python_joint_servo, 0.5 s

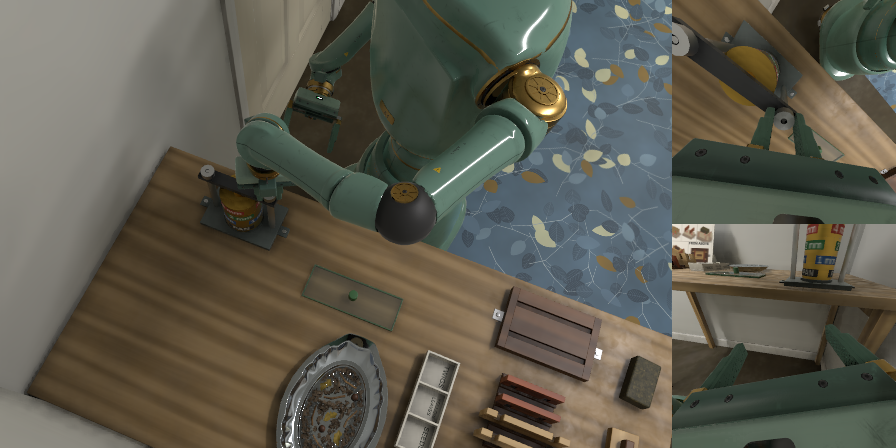R joints -26 13 -8 95 133 -51 52, 290 -111 768, 63 76 -13, 76 -59 26, 110. L joints 107 21 -112 96 -106 84 -65, 474 76 978, 0 0 -100, -93 38 0, 27. Torso joints 354. Base. Camera 660 576 2083, -23 -32 -92, -88 47 6
right.servo_j([-0.454, 0.227, -0.142, 1.653, 2.319, -0.886, 0.915])
right.gripper.move(0.110)
left.servo_j([1.861, 0.364, -1.954, 1.671, -1.848, 1.470, -1.130])
left.gripper.move(0.027)
torso.move(0.354)
base.move(0.000, 0.000, 0.000)

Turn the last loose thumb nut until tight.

right.servo_j([-0.453, 0.228, -0.143, 1.653, 2.318, -0.884, 0.916])
left.servo_j([1.908, 0.348, -2.019, 1.672, -1.779, 1.404, -2.209])
left.gripper.move(0.024)
